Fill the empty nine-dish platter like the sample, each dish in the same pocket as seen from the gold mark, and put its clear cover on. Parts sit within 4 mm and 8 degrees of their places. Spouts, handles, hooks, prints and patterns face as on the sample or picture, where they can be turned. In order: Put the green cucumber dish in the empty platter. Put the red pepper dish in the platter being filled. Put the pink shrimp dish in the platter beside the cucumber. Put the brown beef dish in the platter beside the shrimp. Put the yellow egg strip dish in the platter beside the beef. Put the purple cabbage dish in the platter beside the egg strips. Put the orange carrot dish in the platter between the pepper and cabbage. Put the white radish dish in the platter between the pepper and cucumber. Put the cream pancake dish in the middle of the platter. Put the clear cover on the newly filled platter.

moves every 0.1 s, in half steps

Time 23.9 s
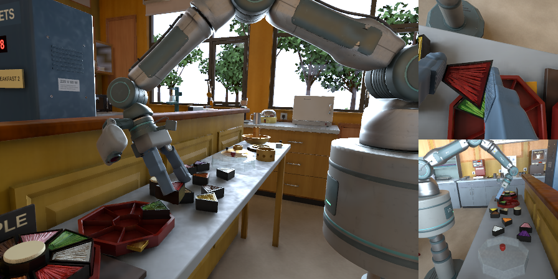C509 R480556391547585476454501411057e524440406

R488496467498462500500
R488496469498462500500
R488498469500460502500
R488498469500460502500
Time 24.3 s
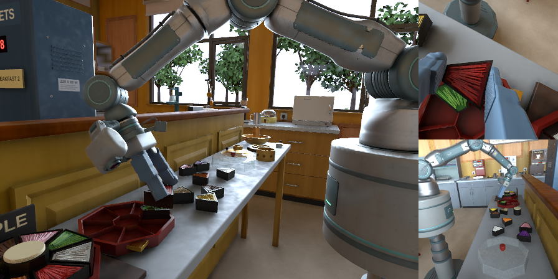C509 R477556384551585490481500402057e522446398

R486496467500460500500
R484498469500460500500
R484498469500460500500
R486498471500462500500
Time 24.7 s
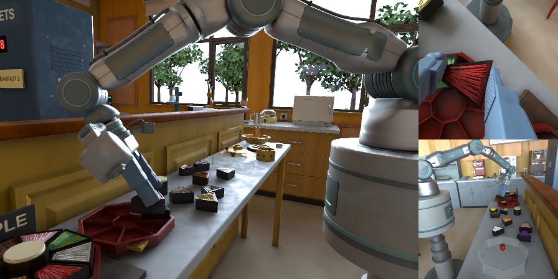C509 R473556377552585506511500401057e521453389

R486496473500462500500
R489496479500460500500
R491498487500462502500
R495502490500466502500
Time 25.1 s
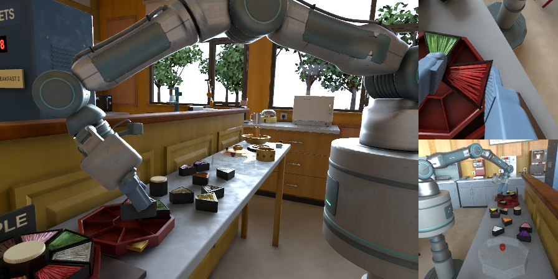C509 R470556373549585519536500407057e521457381

R498508496500478500500
R500512498500490500500
R502508502500496500500
hold
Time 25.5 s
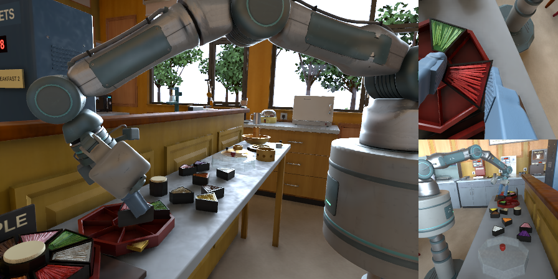C509 R469558372546585525549500413057e521460379

hold
hold
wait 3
R504496504
hold
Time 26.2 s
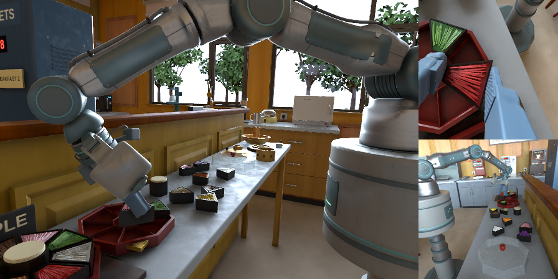C509 R469558372546585526549500413057e521459379

hold
hold
R502504502
R502512500
R502522500
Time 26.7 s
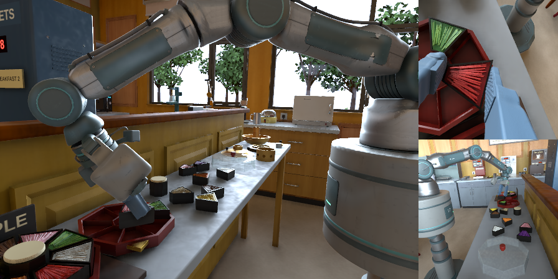C509 R469560372546585526549500413057e521460379

R502528500
R502528502
R502526502
R502520502
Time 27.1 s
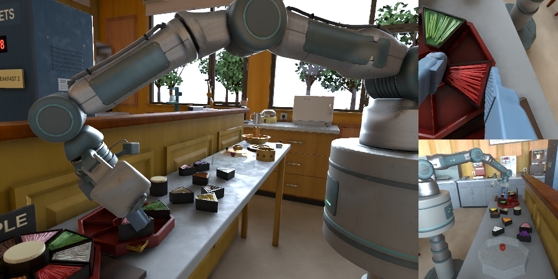C509 R469566372546585526549500413057e520465378

R504514502
R504508502
R502504502
hold
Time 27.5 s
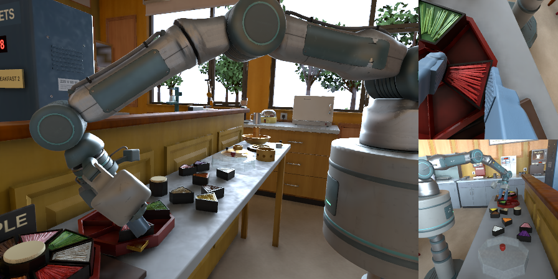C509 R469569372546585526549500413057e520467378

R502498500500500502510
R504498500
R504496498
R504496500500500500500
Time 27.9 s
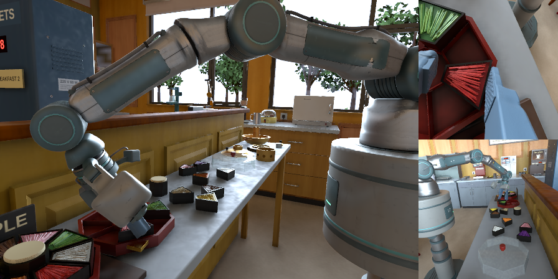C509 R469569372545585526549500413068e520467378

hold
hold
hold
hold
R504482500
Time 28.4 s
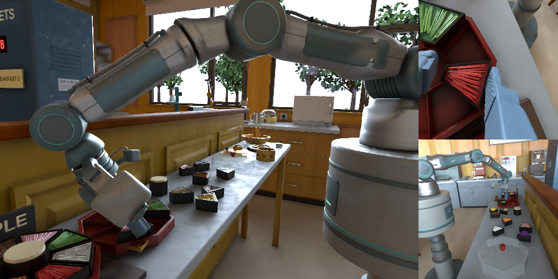C509 R469569372545585526549500413068e520467378

R502466500
R502454502498500502500
R504456506498502504500
R505468524496506506500
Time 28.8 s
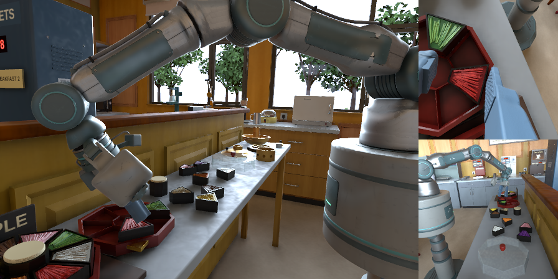C509 R469561372544586525548501412068e521460379

R505486544495510510500
R506498572493516512500
R508498592491522517497
R508498602491526519500
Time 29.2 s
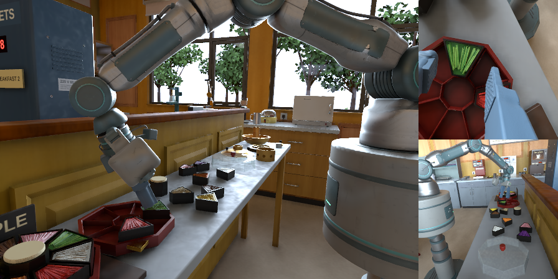C509 R470561385539591516539500408068e523447389

R508496604493526520500
R508498602495526522500
R508498602496526524500
R508498604496526524500
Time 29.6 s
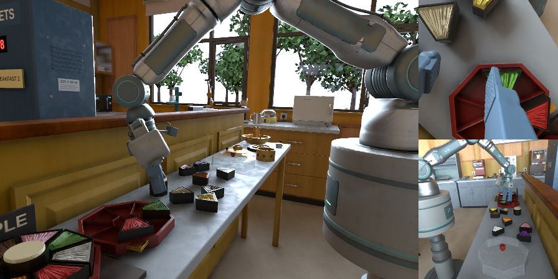C509 R472561410524597504517500402065e527435405

R508496604498528526500
R506496604500528526500
R506496604500528526500
R507498606502528528500
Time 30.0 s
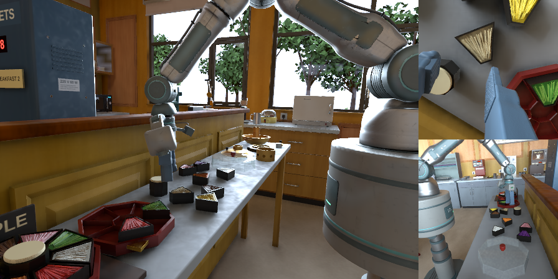C509 R472561429508600500499500400065e533427419

R507498606504528528500
R507496606506528528500
R507496606506528528500
R507496606508526530500
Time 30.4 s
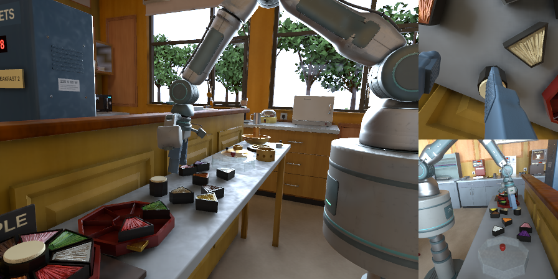C509 R474561454485599504476500403065e539422431

R507496608510526529500
R507496606512526527500
R507494606512526527500
R507494606512526527500
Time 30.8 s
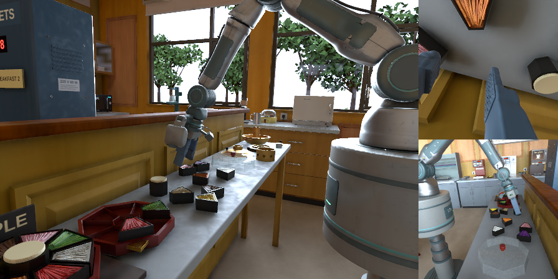C509 R475560477467593516457500410065e544421441

R509496606514524527500
R508500596514522525500
R509504580513518521500
R507510552509512513500
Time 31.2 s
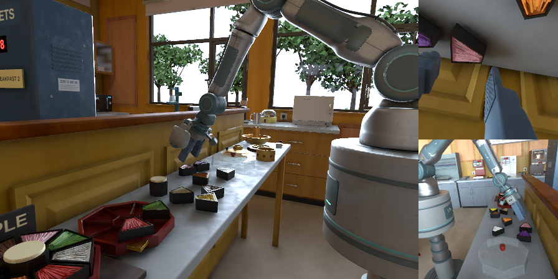C509 R475561494456586528445500416065e546424450

R505516524504506506500
R502512506
hold
hold
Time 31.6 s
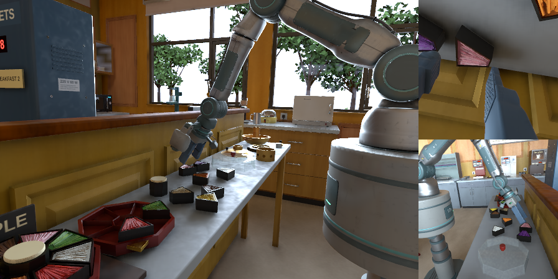C509 R476563498455584531443500418065e546426452

R502498496
R500500496
R496508498
R492518502502498500500
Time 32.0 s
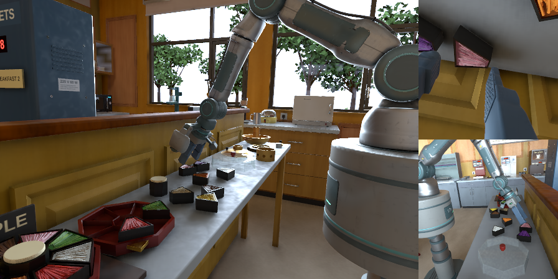C509 R475565498455584531443500418065e545427452

R486528505
R484530507
R486526507
R490518507500500502500
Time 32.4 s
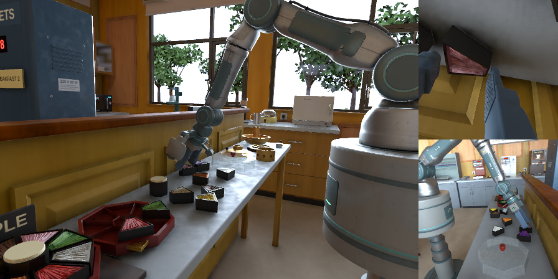C509 R472571500455584531444500417065e542434454

R496510504
R498502502500500500489
R502498500500500500500
R504496500
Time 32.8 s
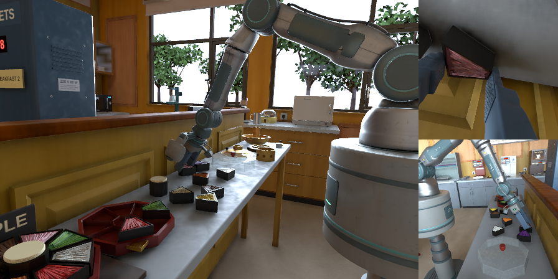C509 R471572500455584531444500417058e541435455

hold
hold
R502498498500500500495
hold
hold
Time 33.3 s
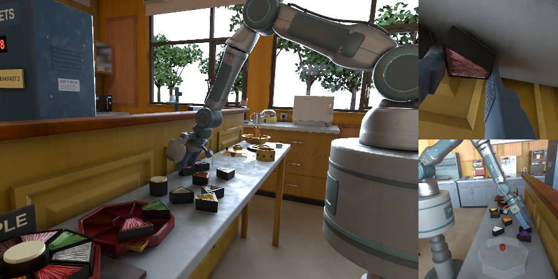C509 R472572500455584531444500417057e541435455

hold
hold
hold
R500498496
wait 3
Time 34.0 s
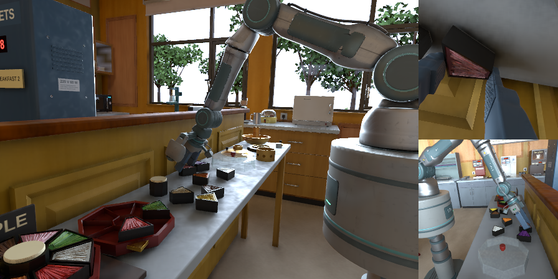C509 R471572500455584531444500417057e541435455

R502482496500500502500
R506464494
R509438483502496504500
R508422469502492504500
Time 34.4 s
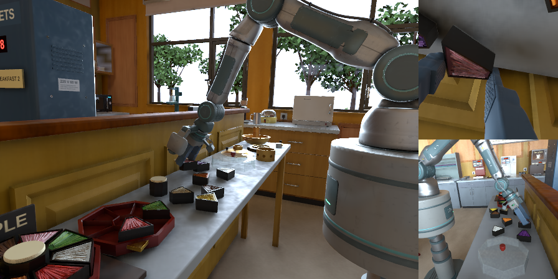C509 R472564498453583530446500416057e544430453

R496422442500482504500
R485434417498474504500
R480460399496472500500
R479482389492472497500
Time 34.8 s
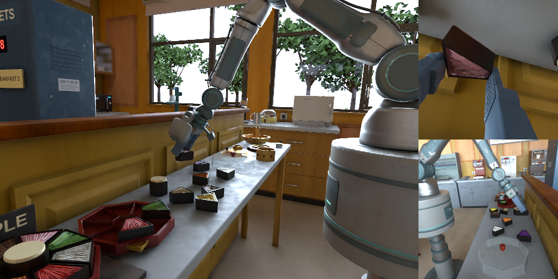C509 R470553483447582522459498409057e548418445

R481496387492474495500
R483498387494476492500
R485500387493480490500
R483500389495482490500
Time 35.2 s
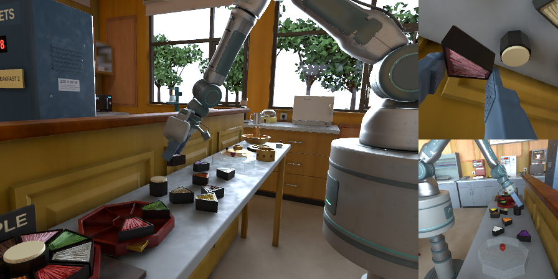C509 R466552460449586509474495403057e546416435

R483502391498486492500
R485502391501488492500
R485500391504492494500
R486500397504496496500
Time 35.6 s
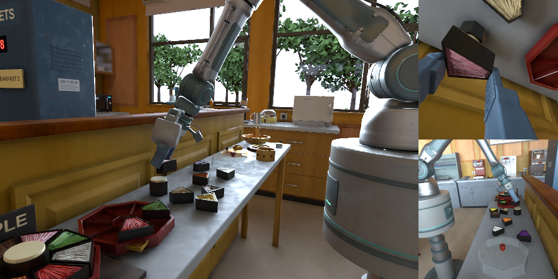C509 R461552435454589506483498402057e543415423

R491500424502498498500
R495500456
R498500474500500502500
R500500474
